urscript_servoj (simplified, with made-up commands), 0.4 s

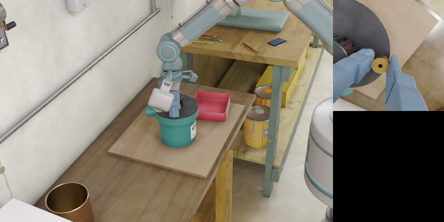R joints -22 39 91 0 50 -1, 590 222 178, -1 -1 -100, -38 92 0, 25. Torso joints 204. Base. Camera -58 1294 1017, 45 -70 -55, -86 -50 -6
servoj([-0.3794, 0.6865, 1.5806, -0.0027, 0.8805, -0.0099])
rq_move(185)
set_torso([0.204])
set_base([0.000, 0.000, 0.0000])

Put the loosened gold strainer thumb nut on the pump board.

servoj([-0.4064, 0.6456, 1.6028, -0.0032, 0.8994, 0.0131])
rq_move(254)
set_base([0.000, 0.000, -0.0002])
